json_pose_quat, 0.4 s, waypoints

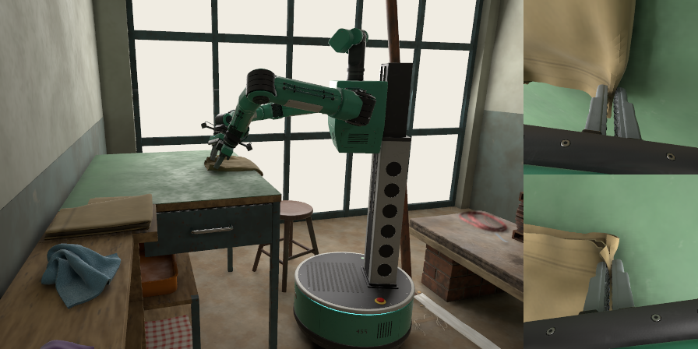R 710 -84 833, 21 49 -85, 62 -74 -27, 5. L 657 67 836, 50 -20 -84, -10 95 -29, 8. Base. Camera 331 1747 1225, 7 -97 -25, -100 -8 1
{"right": {"position": [0.710, -0.084, 0.833], "rotation": [0.207, -0.915, -0.295, -0.183], "gripper": 0.005}, "left": {"position": [0.657, 0.067, 0.836], "rotation": [0.249, -0.085, 0.956, -0.127], "gripper": 0.008}, "base": [0.000, 0.000, 0.000]}

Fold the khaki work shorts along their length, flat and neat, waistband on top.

{"right": {"position": [0.712, -0.083, 0.831], "rotation": [0.219, -0.910, -0.297, -0.188], "gripper": 0.002}, "left": {"position": [0.659, 0.067, 0.833], "rotation": [0.255, -0.083, 0.953, -0.139], "gripper": 0.005}}
